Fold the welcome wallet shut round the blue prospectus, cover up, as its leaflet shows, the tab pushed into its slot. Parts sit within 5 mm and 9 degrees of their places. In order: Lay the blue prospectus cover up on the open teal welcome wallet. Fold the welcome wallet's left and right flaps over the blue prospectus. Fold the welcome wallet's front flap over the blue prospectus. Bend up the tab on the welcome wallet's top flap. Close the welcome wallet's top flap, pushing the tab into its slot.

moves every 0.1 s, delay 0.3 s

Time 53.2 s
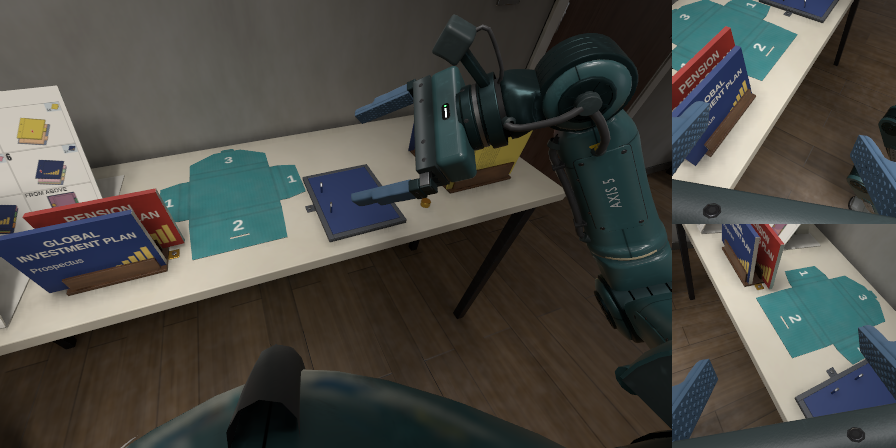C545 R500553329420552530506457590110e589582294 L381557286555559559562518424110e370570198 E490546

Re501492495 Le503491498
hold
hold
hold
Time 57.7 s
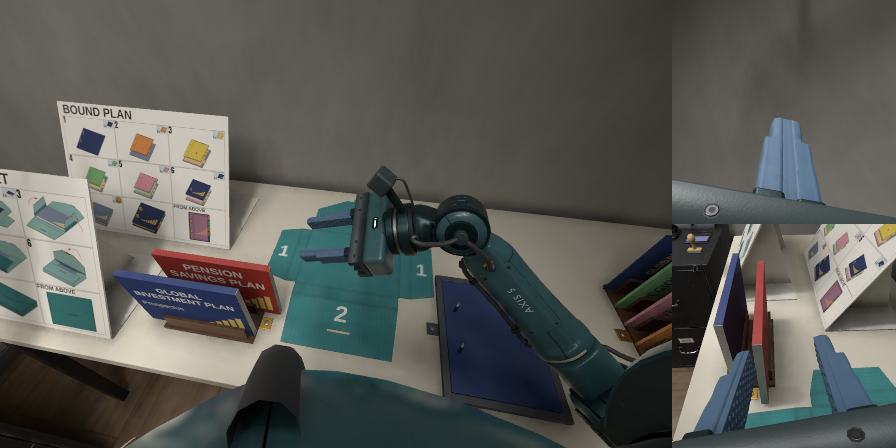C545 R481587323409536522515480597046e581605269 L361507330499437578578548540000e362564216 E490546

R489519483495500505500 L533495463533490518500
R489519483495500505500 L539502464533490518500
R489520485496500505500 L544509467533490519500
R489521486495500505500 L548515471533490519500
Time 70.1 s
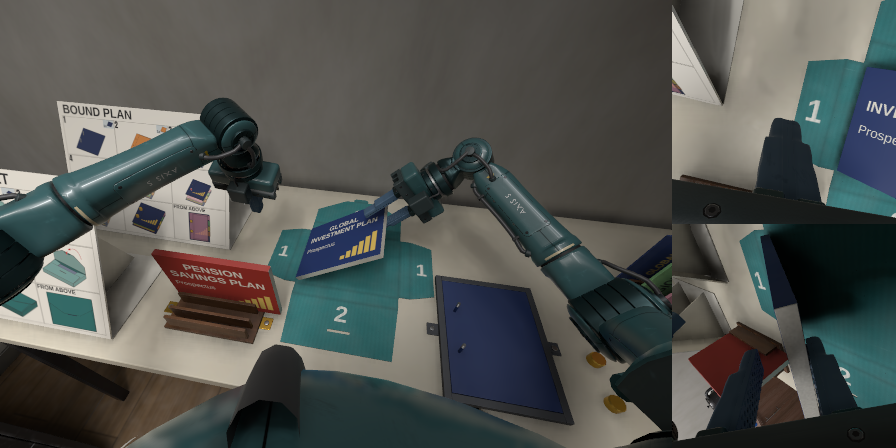C545 R512609356422563493563577488035e584589292 L455605361495596527598510481000e404559294 E490546

R514521497
R513523498
R511524498
R509523499
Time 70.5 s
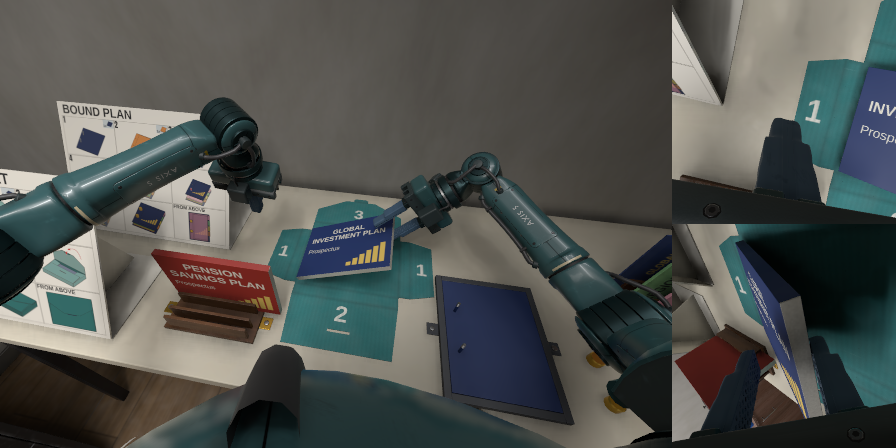C545 R518616355422563493563577488040e585591288 L455605361495596527598510481000e404559294 E490546

R507521499
R506518499
R505513498
R507507498
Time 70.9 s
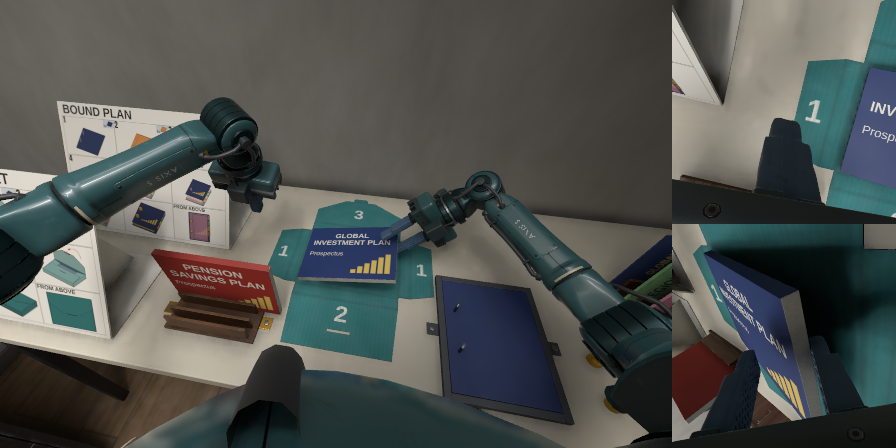C545 R523626354422563493563577488040e586592286 L455605361495596527598510481000e404559294 E490546

R513502498
R518499497
R513498498
R505499499
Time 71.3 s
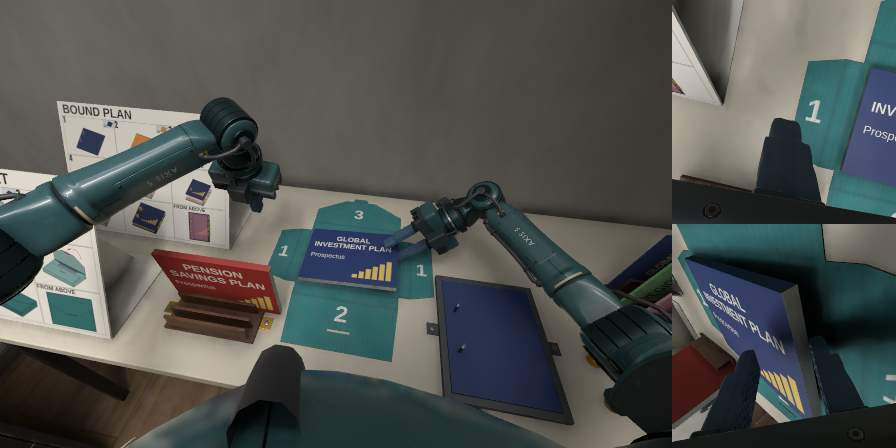C545 R525631353422563493563577488040e586593284 L455605361495596527598510481000e404559294 E490546

hold
hold
R507502500500499492460
R514503500501499484500
R518503501501499481500
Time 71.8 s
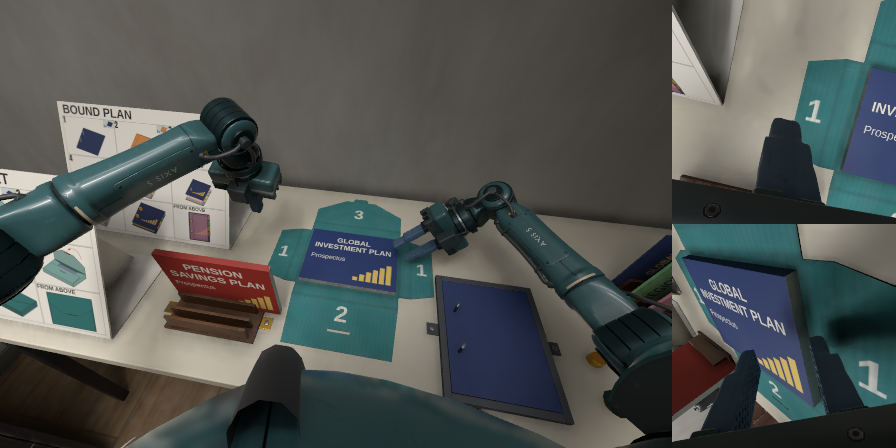C545 R530630353422563493563577488040e589592283 L455605361495596527598510481000e404559294 E490546

R517503500500499481500 L500502499
R517503500500498480500 L499512498496501501500
R517502501501498480500e501492507 L497524497492502502500
R518502501501499480500 L497531496490503503500
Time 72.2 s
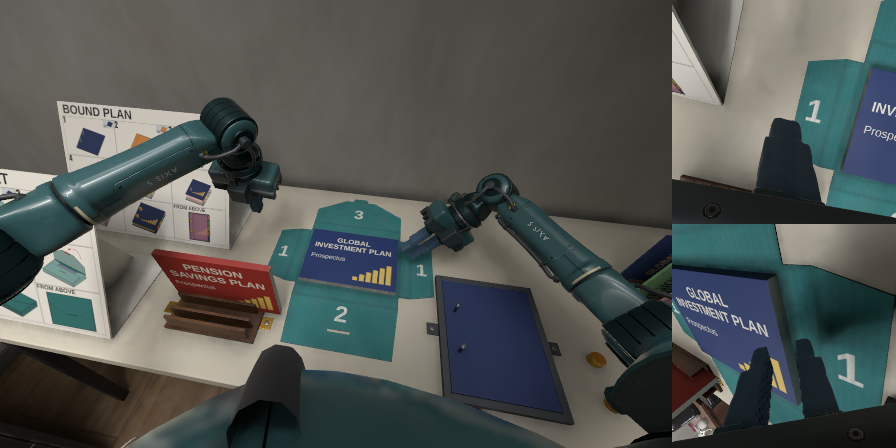C545 R534631353434575493575565489016e592589284 L455605361495596527598510481000e404559294 E490546

R518502500500499481500 L497532496490503503500
R518502500500499481500 L497531495490503502500
R518502501501499480500 L497530496490503502500
R518501501501499480500 L497530496491503502500
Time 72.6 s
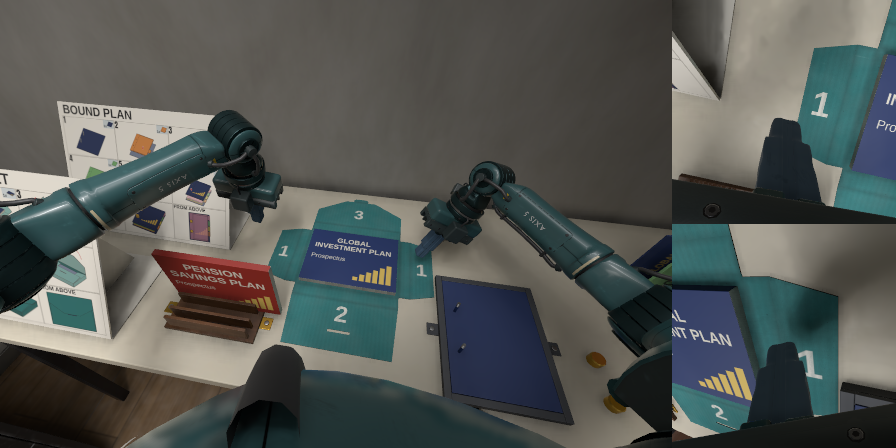C545 R541633353458591492591541491000e593585287 L454613360493598518597511477000e407561294 E490546

R518500501501498480500 L497530496491503502500
R517501500500498481500 L498527496493503502500
R515503500500499482500 L498523497495502502500
R509508500500500488500 L499520499
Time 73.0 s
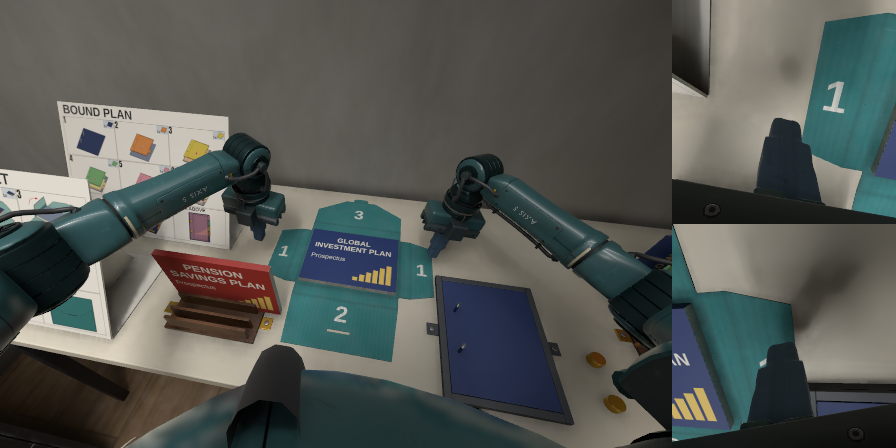C545 R549633353485599493599514493000e593582291 L452626358490599505595511472000e413564296 E490546

R503513500 L500517500499500500500
R501514500 L501512500
R501511500 L501509500
R500506500
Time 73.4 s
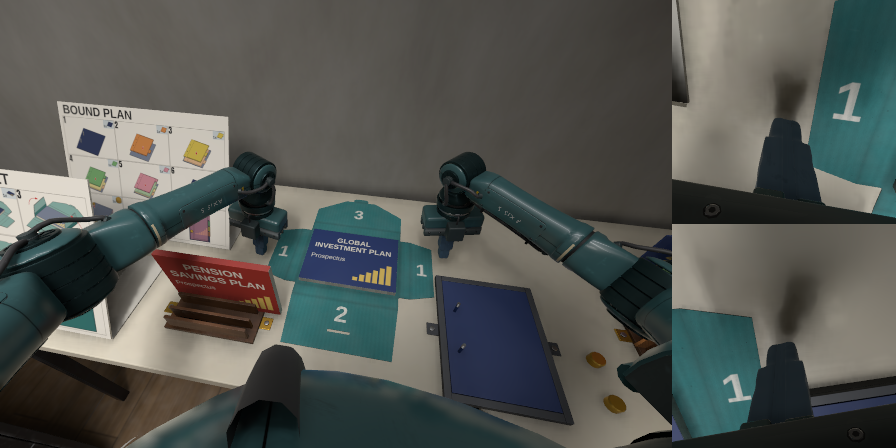C545 R555635353509599493599490495000e591581294 L452636357488599497594511468000e419568296 E490546

hold
hold
R496503501 L503503500
R492502502 L506502500
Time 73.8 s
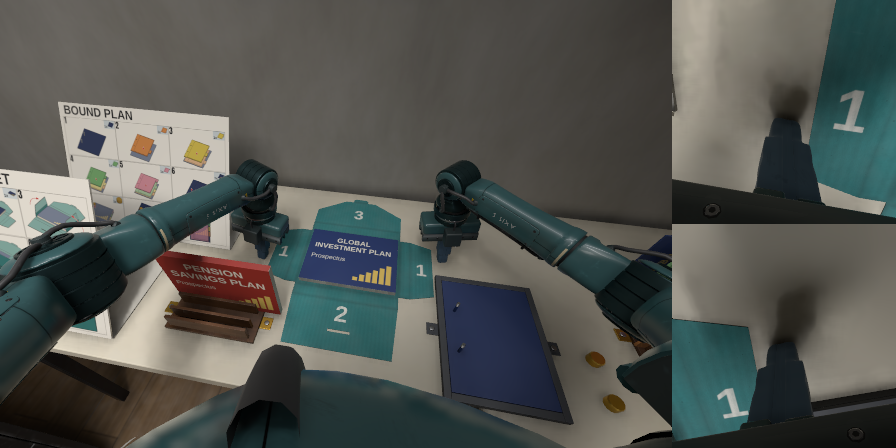C545 R555639354510599493599490494000e590582294 L452639358488599497594510468000e421569297 E490546

R489502503 L509502500
R490501503 L511502499
R493500502 L509501499
R497498501501500501500 L506499499501501499500
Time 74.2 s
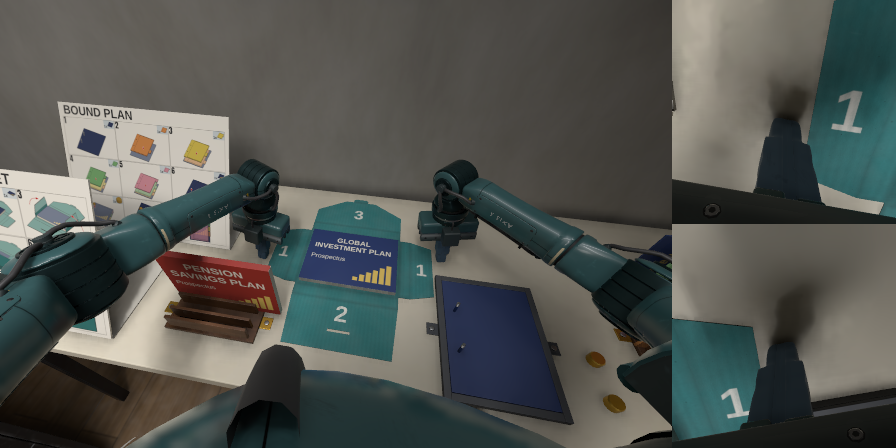C545 R554638354511599493599489494000e589582294 L453639357487599497594511468000e421569296 E490546

R498496500508499500500 L503497500507501497500
R498494500516498500500 L502495500515502495500
R498494500520498500500 L502494499519502493500e460511482
R497494501520499501500 L503494499519501492500e464511481
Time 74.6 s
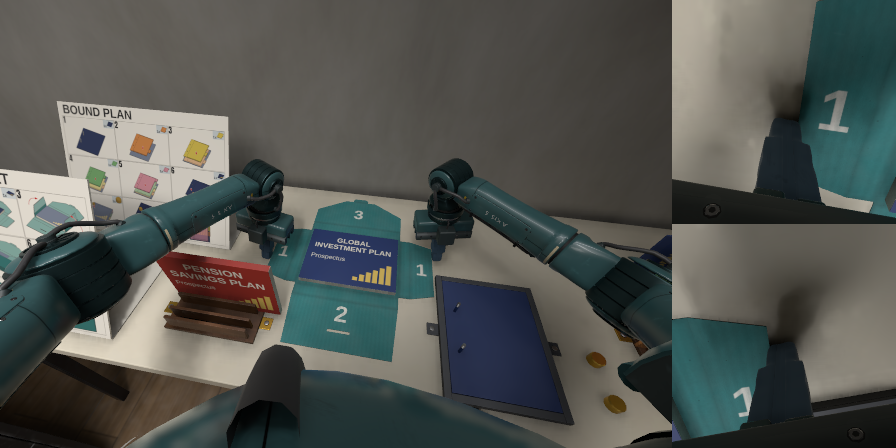C545 R552638354510599494599489494000e588582295 L454639357488599498594511468000e422569296 E490546

R497494501519501503500 L504494500516498490500
R496494500517503507500 L505494499514496487500
R495494500512506512500 L506493498508494484500
R494493500507508516500 L507493498501492483500
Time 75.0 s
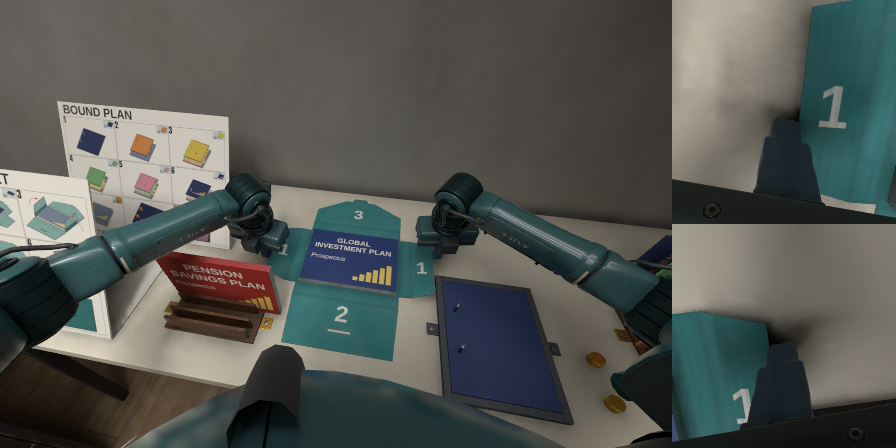C545 R552636354511597521599490493000e596582288 L455637357497597523595510470000e407572290 E490546

R493493500505508518500 L507493499498492481500
R493494500504506518500 L507494499497494482500
R494496500502504512500 L505496499498497488500
hold
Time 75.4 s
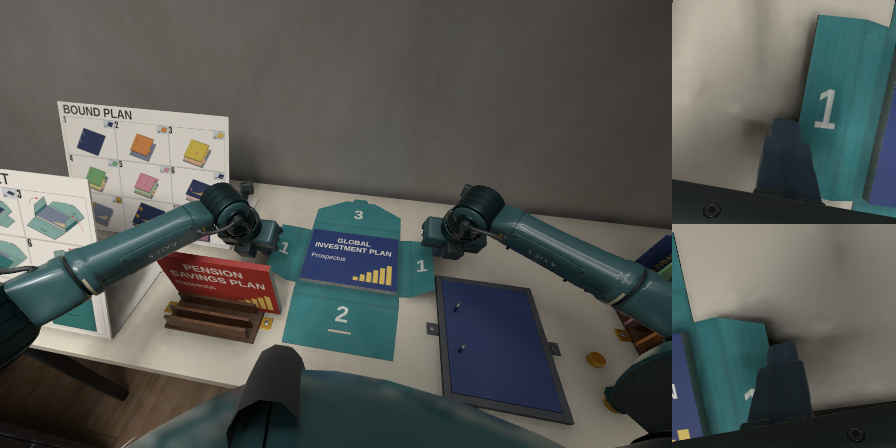C545 R551633354498594535598509483000e602581280 L456634356515594532598492480000e398575284 E490546

R497500500500500502500
hold
hold
R494496503501498508500 L508496500498501492500
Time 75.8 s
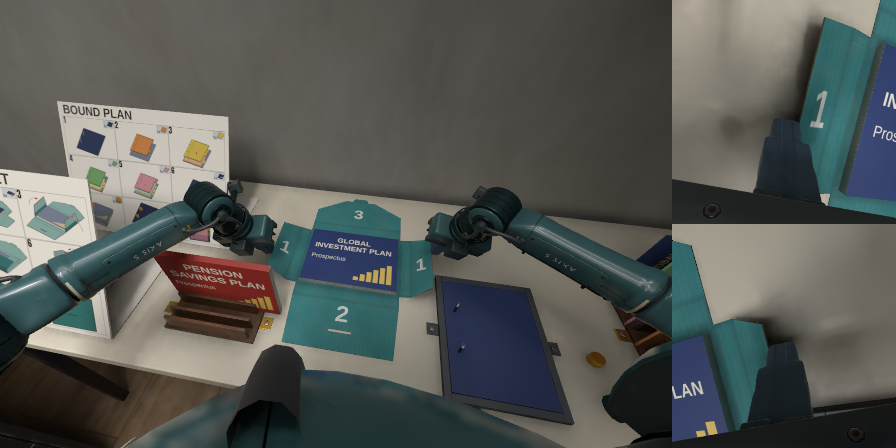C545 R550632354488592538595522478000e606580276 L457632356526592531596478484000e396577281 E490546

R490491505503496515500 L513491499497502485500
R486487506503497514500 L517487499498501486500
R483486504502499508500 L518486498499500492500
R480486504500500501500 L521487497500500498500
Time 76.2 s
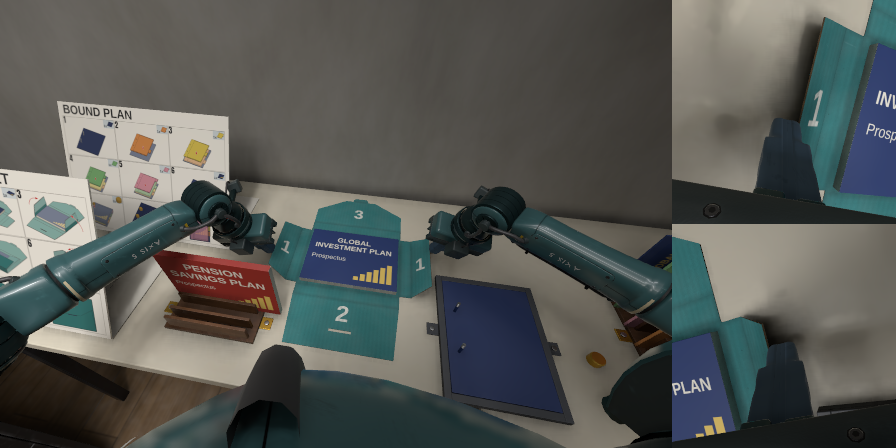C545 R548630355480590539594529481000e606580276 L459631356532590529594471484000e395577281 E490546

R478489504499500497500 L523490496500500502500
R474493505 L525494496501500504500
R473498505500500497500 L527497496501500503500
R474503505500500496500 L526502496500500503500
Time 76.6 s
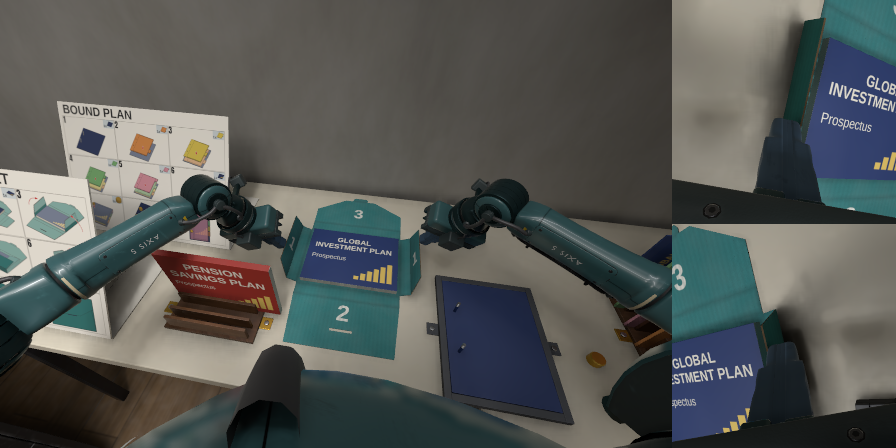C545 R541625357472587540591537483000e606580276 L467626355541587528591463484000e396577281 E490546

R475507504499500495500 L525506496500500504500
R478510504498500494500 L521510497501500507500
R482511503498500492500 L518511497502500509500
R486512502498500488500 L514512497502500510500
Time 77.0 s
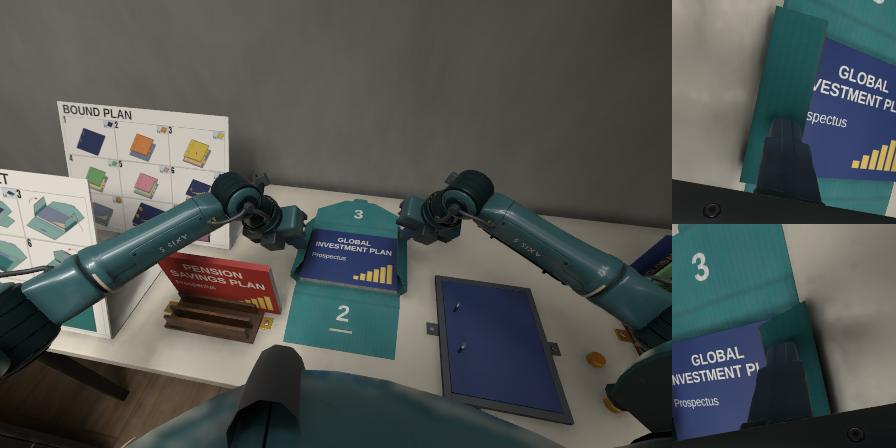C545 R530624359476589540593532483000e597585283 L477625353536589528593467483000e402577285 E490546

R488511502497500485500 L512512498501500509500
R491509501497500483500 L509512499
R494506501497500484515 L507510499
R494504501496500491500 L503507499
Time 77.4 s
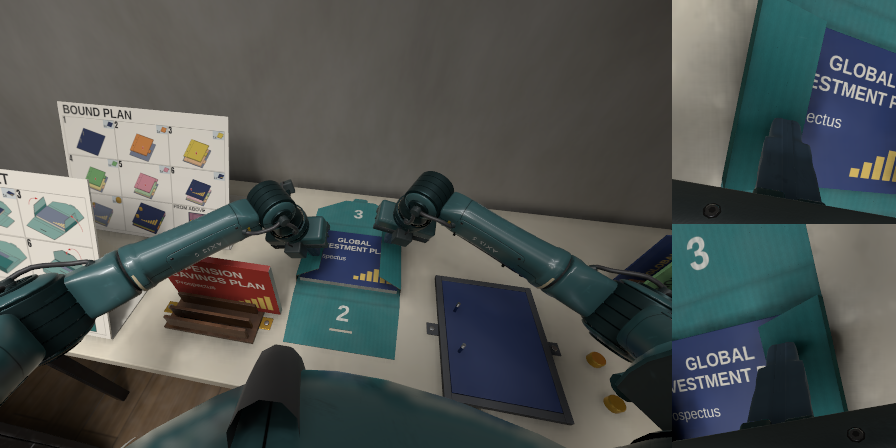C545 R523629360489592537597518482000e587588290 L484630352525592531596480482000e410578288 E490546

R491501501495500497528
R491500501495500500500
R490501501495500501525
R490501502495500502500
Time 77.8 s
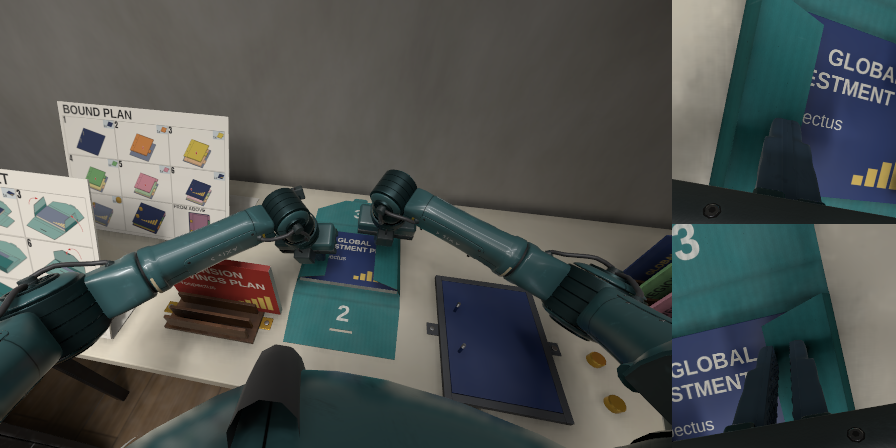C545 R520631361506595532598500482016e577588297 L487633351522592531597482483000e414578289 E490546

R490501502495500502522
R490501502494500501500
R490501502494500501521
R490500502495500501500
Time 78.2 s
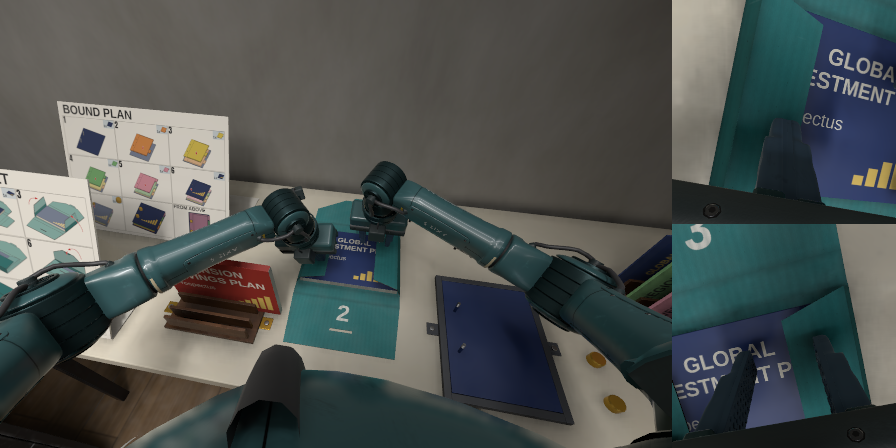C545 R516631362505597525598500482050e572587300 L487633351522592531597482482000e414578289 E490546

R490501502495500502521
R489501502495500502500
R489501502495500501521
R489501502495500501500
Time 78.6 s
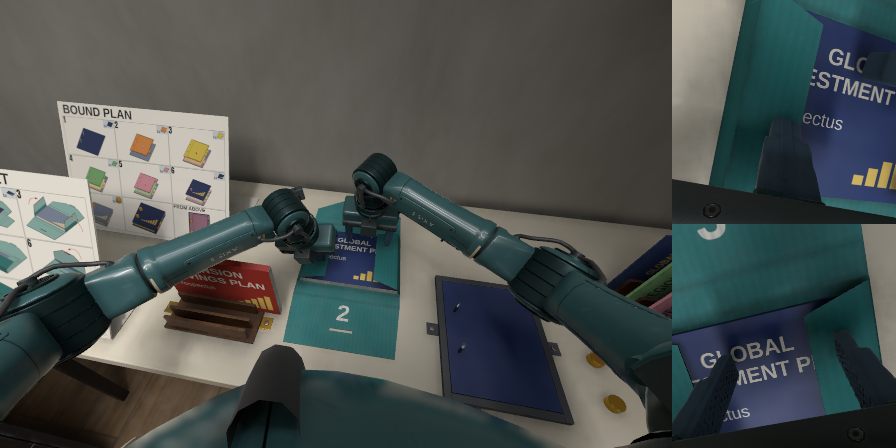C545 R512631362504598517598500482079e567586303 L487633351522592531597482482000e414579289 E490546

R489501502495500501511
R491500501495500502500
R493500500495500502500
R495500501495500501500
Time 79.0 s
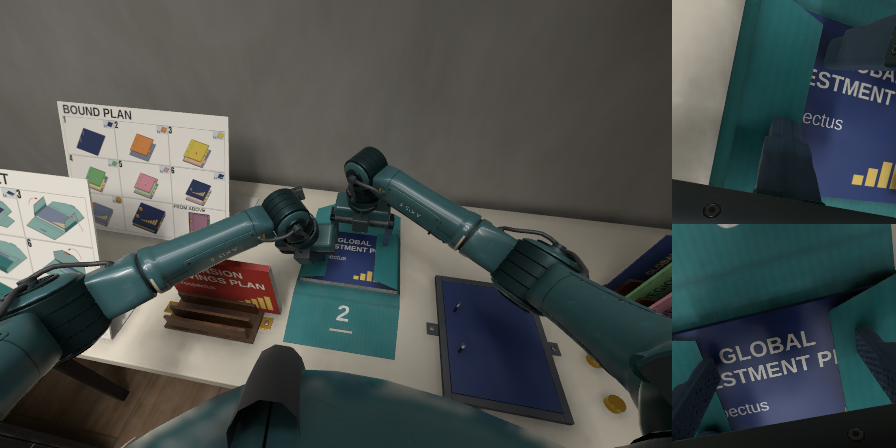C545 R508632363502599510598500482105e561584305 L487633351522592531597482482000e414579289 E490546

R496501501495500501500
hold
hold
hold
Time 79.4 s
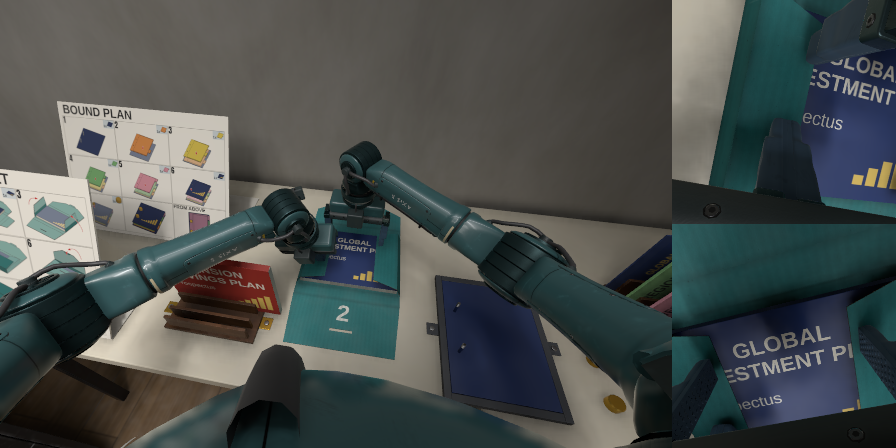C545 R505632364500600502598500481110e556583307 L487633351522592531597482482000e414579289 E490546

R500500500
hold
R501501501
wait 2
R500500500
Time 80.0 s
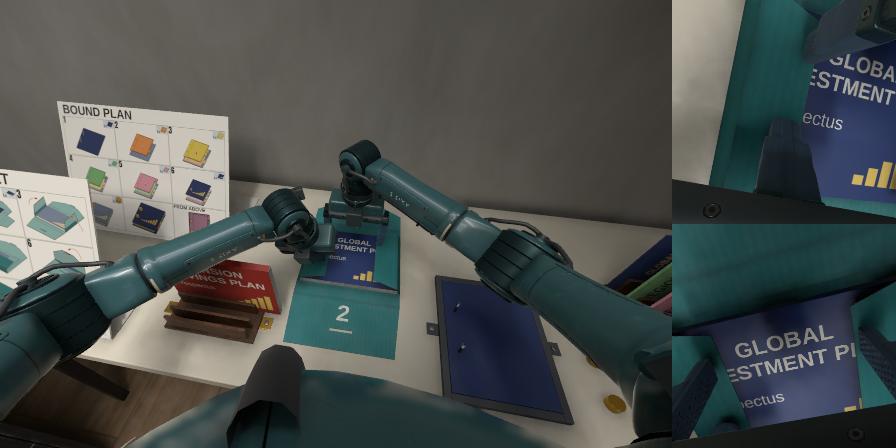C545 R505632364500600500598500481110e555582308 L487633351522592531597482482000e414579289 E490546

hold
R500501501
R500504503500499500500
R500507506 L501498499500501501500
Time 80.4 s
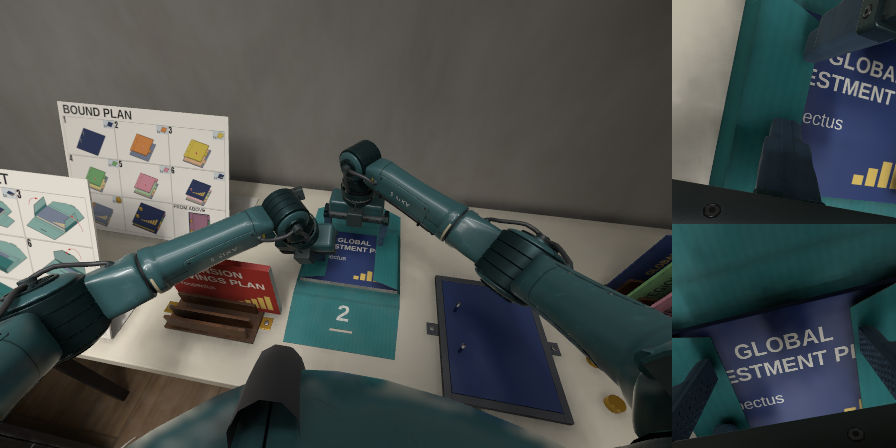C545 R505632364500600501598500481110e555582308 L487633351522592531597482482000e414579289 E490546

R500508506500499500500 L505489491502507501500
R500507503 L510479482503512500500
R500507501 L516476473503511500500
R500508500 L522480467502507500500
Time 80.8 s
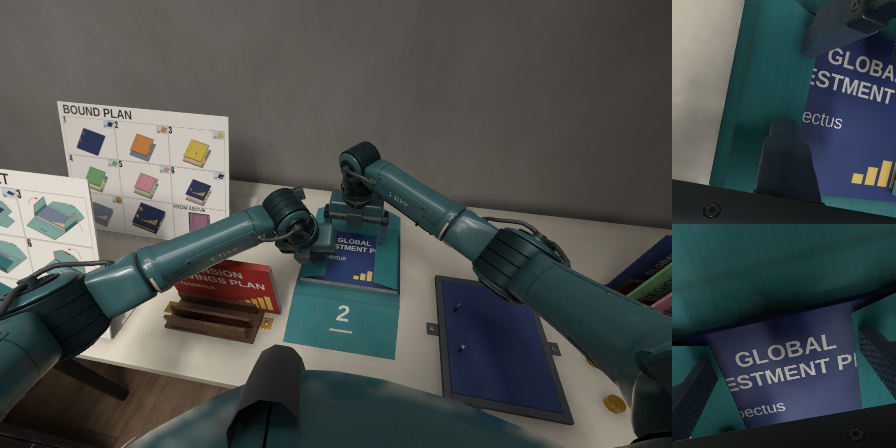C545 R505633365500600500598500482110e554582308 L487633351522593531597483482000e414578289 E490546

R500508500 L526483464501505500500
R500508499 L526483464500504500500
R501508494 L526483464500504501500
R502508487 L524484464501504501500
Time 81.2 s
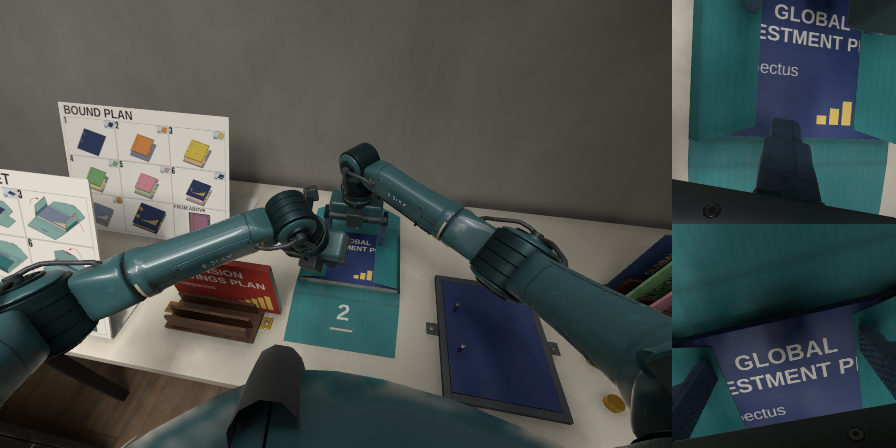C545 R505634366500600501598500482110e554582309 L494623339527591531593484467000e411577290 E490546

R503508478 L514490463501504500500
R504508473 L501497462501505500500
R505508471e516517484 L487507467501505500500
R505508469 L478513472501505500500
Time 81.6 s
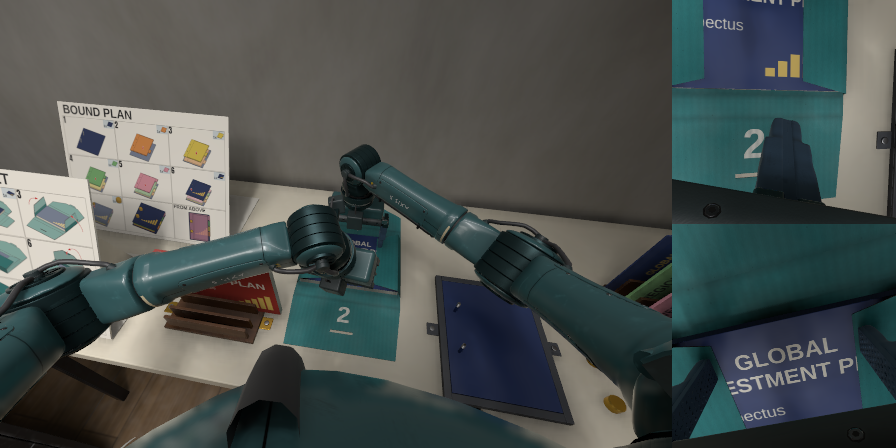C545 R505634364500600502598500483110e555583308 L504616323528591531591485462000e415577291 E490546

R505508467 L473517476500504500500
R505508466 L472517476500504500500
R505508467e520508487 L472517476501504500500
R505508467e521503490 L472517476501504501500
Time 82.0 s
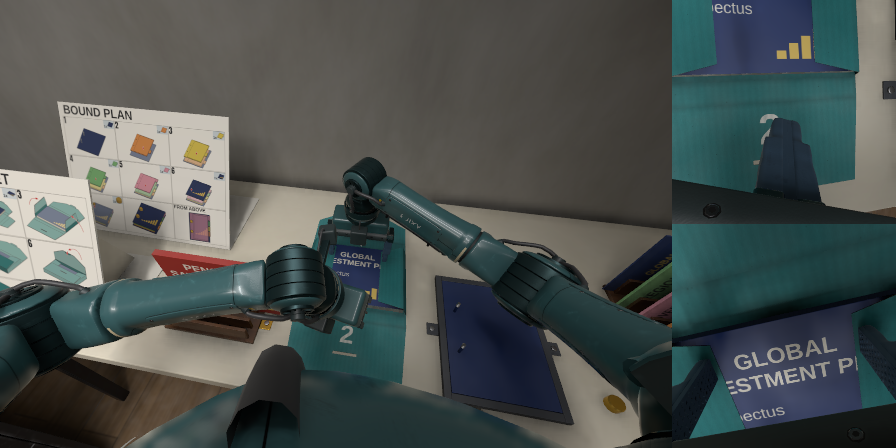C545 R506635353500600502598500483110e562588303 L498619310530590531588486455000e409580286 E490546

R505508469e519503490 L472517476501504501500
R505508471 L473517476501504500500
R504508475 L472517476500504500500
R503508479 L474515478500504500500e473493474
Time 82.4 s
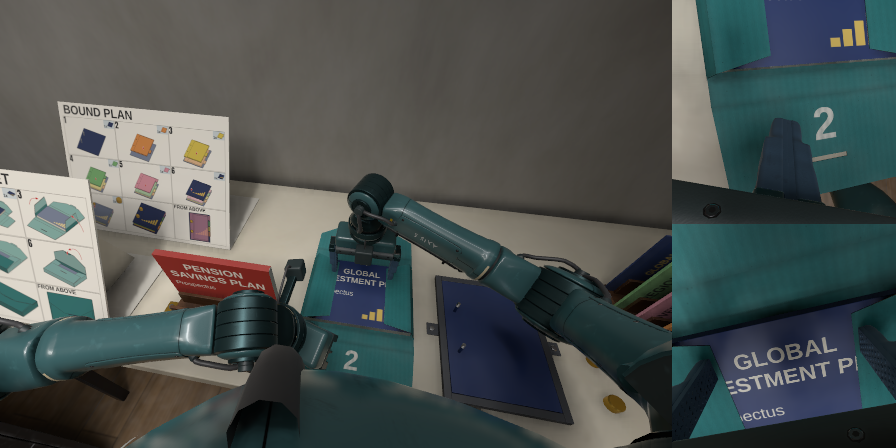C545 R508635341500600502598500483110e569590298 L486626300531590530586487450000e396582277 E490546

R502508486 L484510486
L494504495
R502505495
R502502495
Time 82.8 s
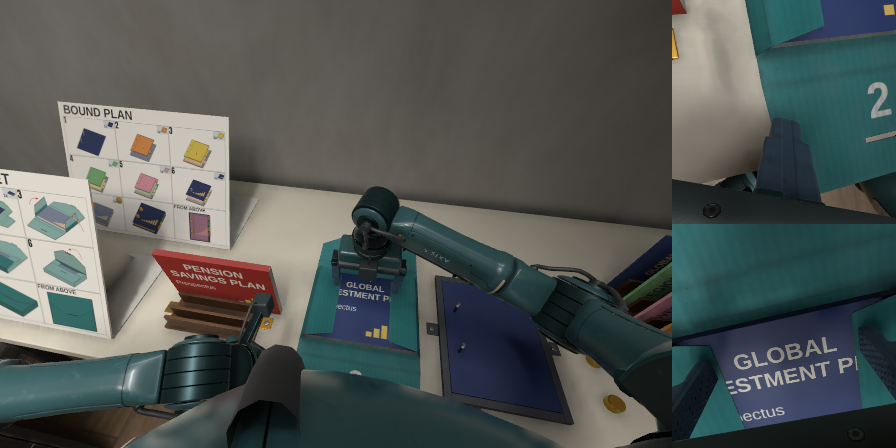C545 R509635333500600502598500483110e574592295 L475633291533590529583487446000e383581266 E490546

R501502496499500500500
L500500500
hold
hold
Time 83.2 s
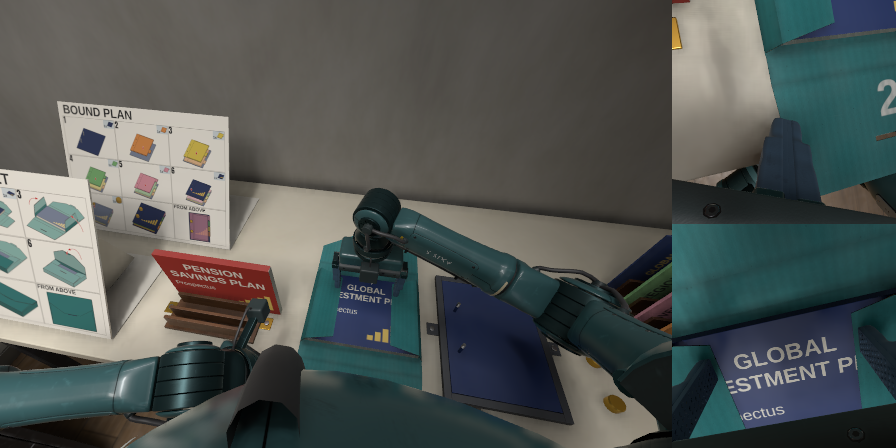C545 R509635332500600501599500483110e574592295 L474633290533590529583487445000e381580264 E490546

hold
hold
hold
L499501501
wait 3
R500502499
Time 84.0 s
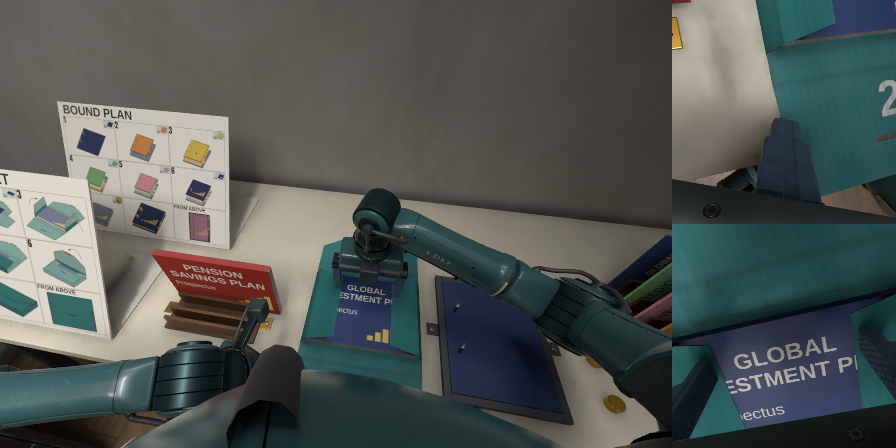C545 R509635332500600501599500483110e574592295 L474633290533590529583487445000e381580264 E490546

B499499502
R500502500500501500500 B498498504
R501502501 B497496506
R501502501499502500500 B496495507
R501502502499502500500 B495494509
R501502502500503500500 B494493512
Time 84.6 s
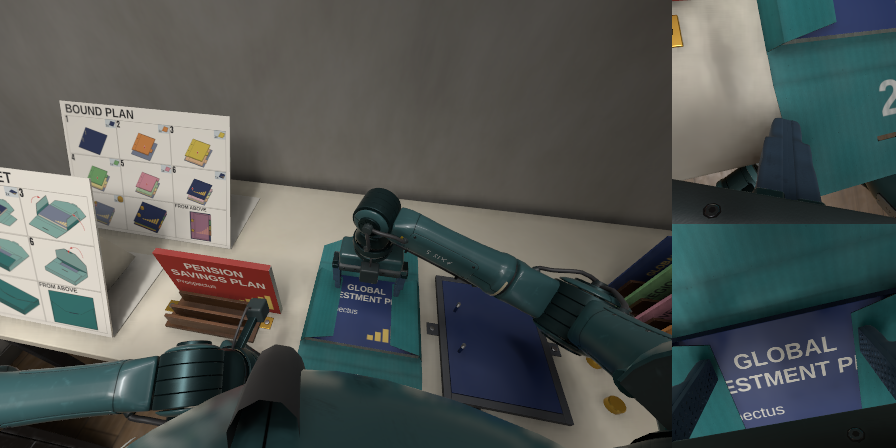C545 R509635332500600501598500482110e574592295 L474633290533590529583487445000e381580264 E490546

R502502503500503500500 B493492514
R502502503500503500500 B493491515
R502502504499503500500 B492490516
R502502504499503500500 B492489518
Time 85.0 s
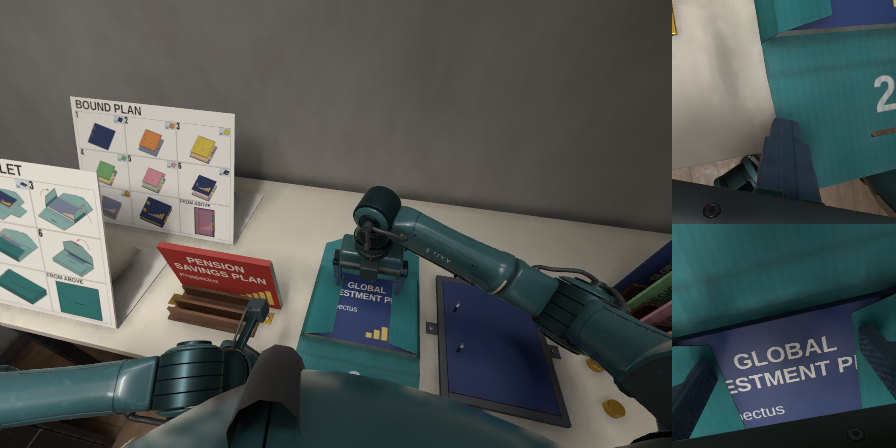C545 R510635333500600501598500479110e574592295 L474633290533590529583487445000e381580265 E490546

R502502505500504500500 B491489519
R502502505500504500500 B490488520
R502502506500504500500 L500500500 B490488521
R502502506500504500500 B490487522
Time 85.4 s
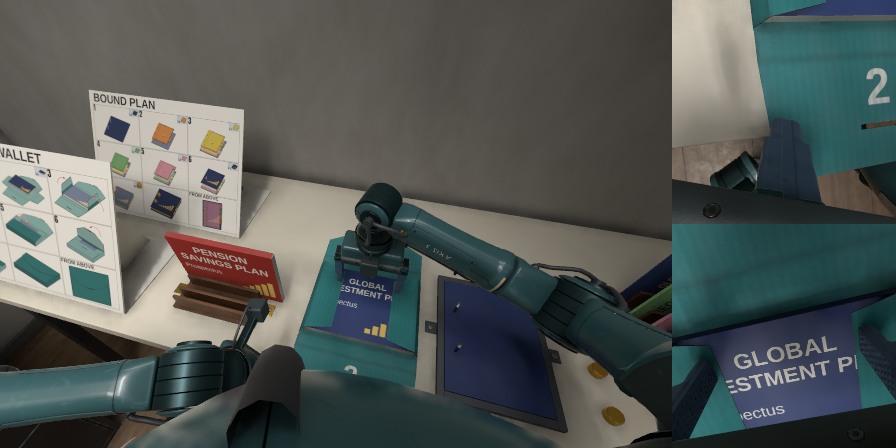C545 R511635335500600500597500474110e573592295 L474633290533590529583487445000e381580265 E490546

R502502506500504500500 B490487522
R502502506500504500500 B489486522
R502502506500505500500 B489486522
R502502506500505500500 B489486523
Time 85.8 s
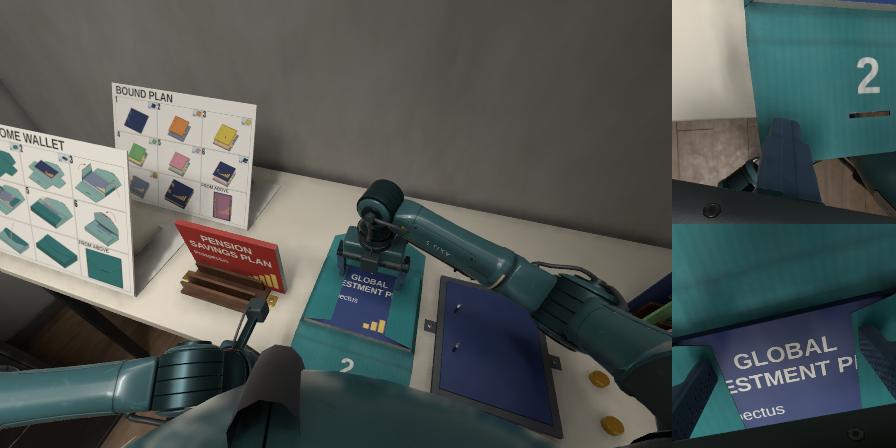C545 R512635337500600500595500468110e573591295 L474633290533590529583487445000e381580265 E490546

R503503506500504500500 B489486523
R503502506500504500500 B489487522
R503502505500504500500 B490487521
R503502505500504500500 B491488520
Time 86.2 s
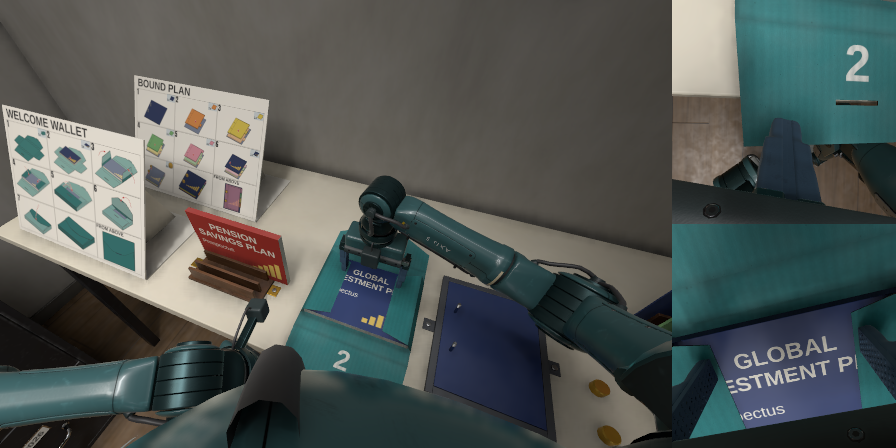C545 R513635340500600500593500463110e573591296 L474633290533590529583487445000e381580264 E490546

R502503505500504501500 B491488520
R502502505500504500500 B491489519
R502502505500503500500 B491489517
R502503504500503500500 B492490515
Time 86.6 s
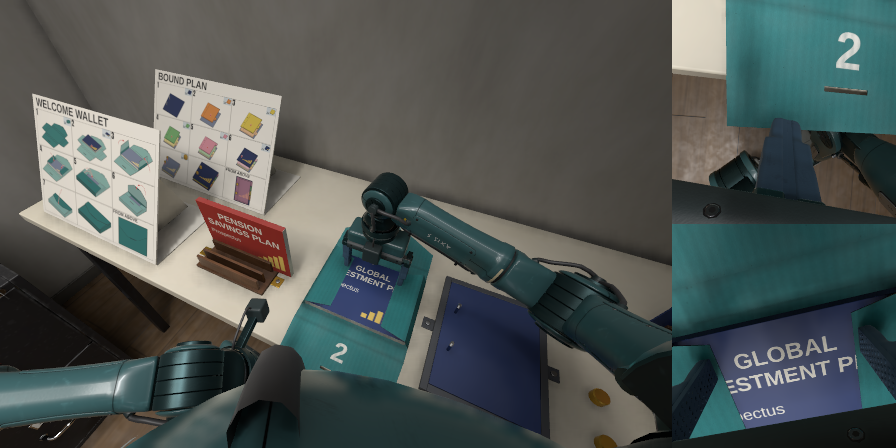C545 R514635342500600501590500457110e573591296 L474633290533590529583487445000e381580265 E490546

R502503504500503501500 B493491514
R502502503 B494493513
R502502503500502500500 B495494511
R501503502500502500500 B496495509
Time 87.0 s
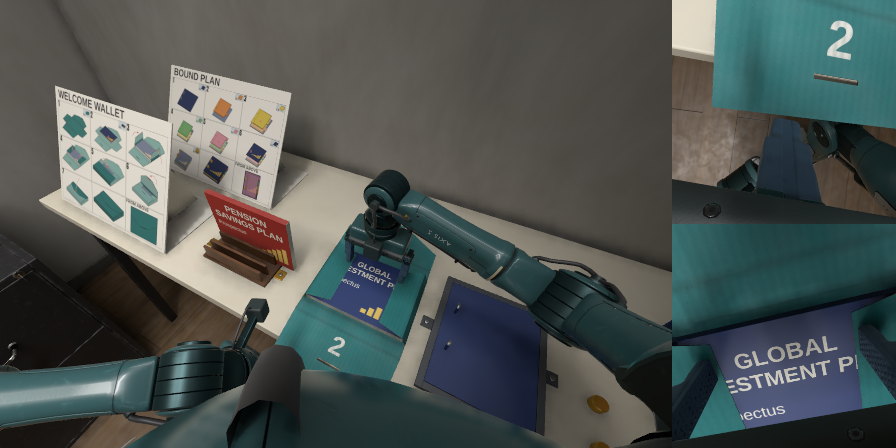C545 R515635344500600501588500453110e573591297 L474633290533590529583487445000e381580265 E490546

R501503502 B497496507
B497497505
B498498503
hold
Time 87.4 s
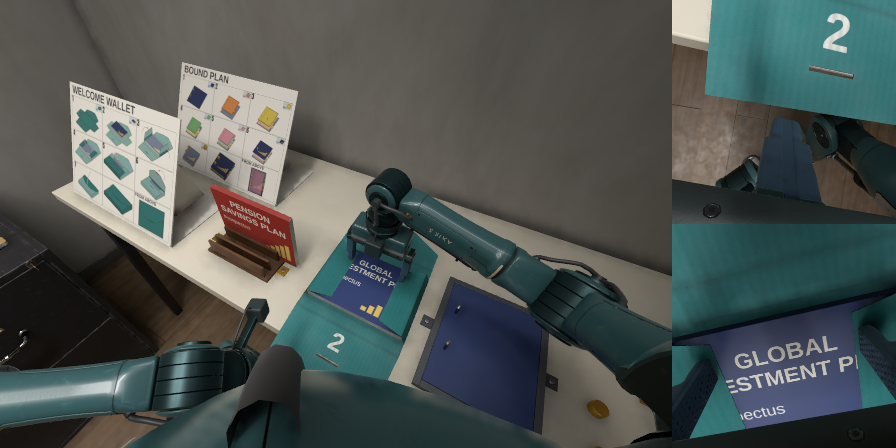C545 R516635345500600501587500450110e573590297 L474633290533590529583487445000e381580264 E490546

hold
R500501500500500500500 L501513499
R500502500 L502525499
L503529501
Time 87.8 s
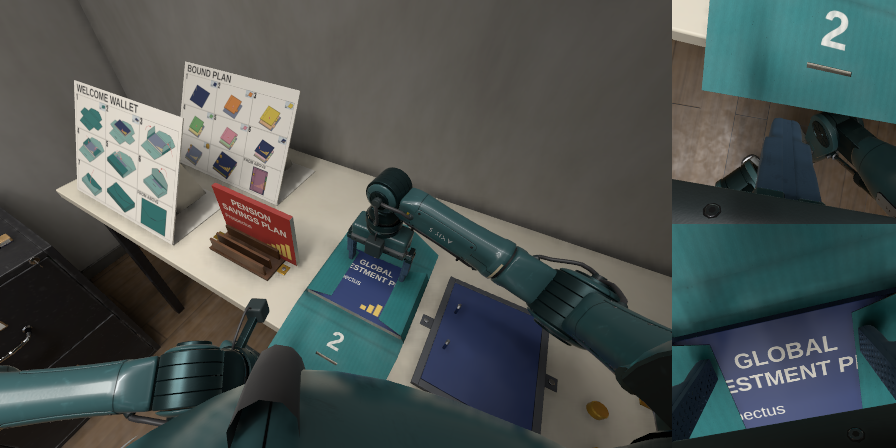C545 R516635346500600501586500449110e573590297 L474633290533590529583487445000e381580264 E490546

L503524505
L505514509
L507502512
L506486510
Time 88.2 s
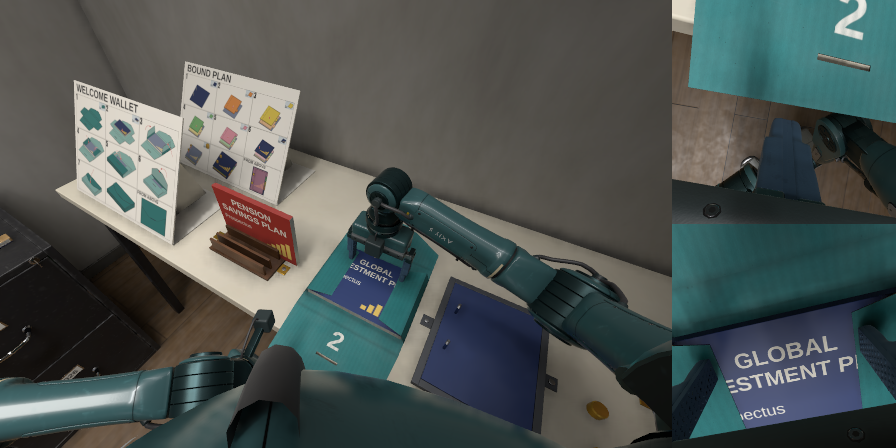C545 R516635346500600501586500449110e573590297 L475641290533590529583487445000e383583262 E490546

L502474506e500489512
R500502500 L502466504
L504464507
L508464512
